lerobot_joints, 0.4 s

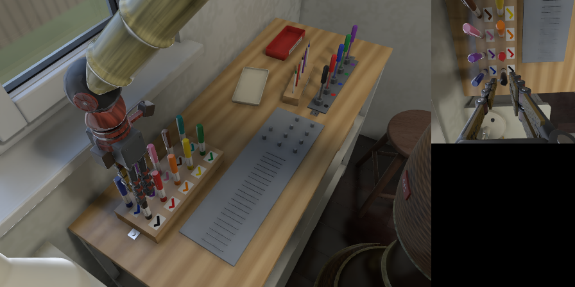R joints -10 50 20 64 0 46 -59, 750 129 158, 0 0 -100, -94 35 0, 28. Torso joints 350. Camera 463 476 755, 19 -63 -76, -97 -23 -6
{"j1.pos": -10.2, "j2.pos": 49.6, "j3.pos": 20.1, "j4.pos": 63.8, "j5.pos": -0.2, "j6.pos": 46.2, "j7.pos": -59.1, "grip.pos": 21, "t1.pos": 350.3}

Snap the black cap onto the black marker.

{"j1.pos": -11.6, "j2.pos": 39.6, "j3.pos": 20.9, "j4.pos": 71.1, "j5.pos": -0.3, "j6.pos": 48.1, "j7.pos": -57.6, "grip.pos": 51, "t1.pos": 350.4}
